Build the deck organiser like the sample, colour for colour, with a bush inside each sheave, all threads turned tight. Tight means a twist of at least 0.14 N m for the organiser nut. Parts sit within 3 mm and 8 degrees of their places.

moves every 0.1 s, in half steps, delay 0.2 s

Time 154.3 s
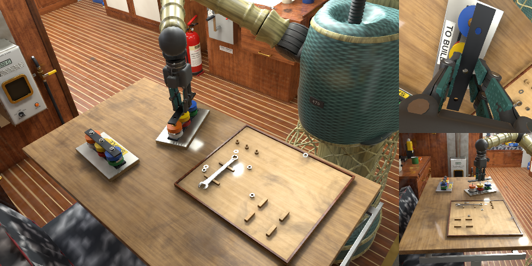C540 R472674494500600499593500463025e473608615

hold
hold
hold
hold
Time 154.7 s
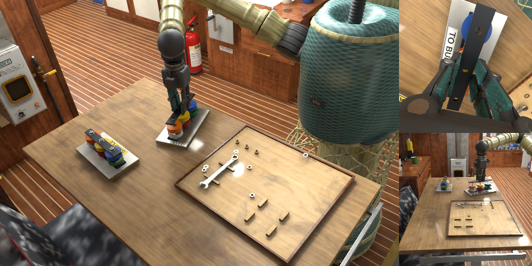C540 R472676495500600500593500463025e473608615

R502498498
hold
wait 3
R502502500
R502504502
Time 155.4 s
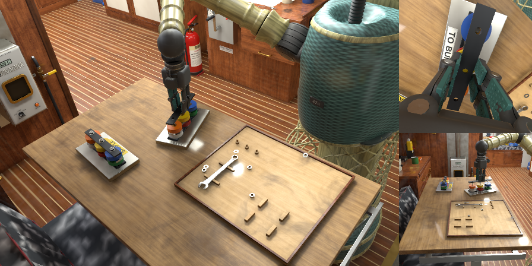C540 R472676495500600500593500463025e473608615

R500506502
R500508500
R502510500
R502510500
